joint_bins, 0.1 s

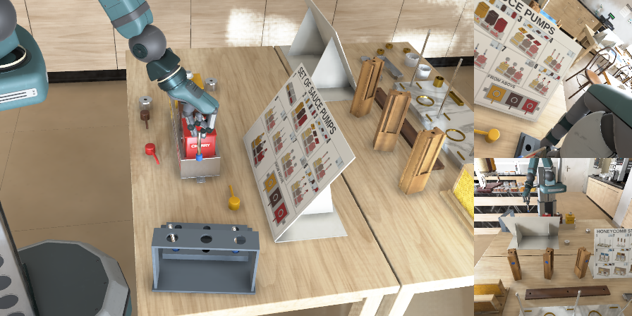R joints 46 23 126 -6 0, 417 -347 1051, 0 -1 -100, 70 -72 0, 1, tips 15 32 125, 17 51 125, 7 45 64. Torso joints 759. Base. Camera 24 -1144 1723, 41 65 -64, 88 -48 7

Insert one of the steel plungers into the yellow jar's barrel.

119 123 132 129 127 2 128 128 128 128 128 128 128 128 128 128 128 128 128
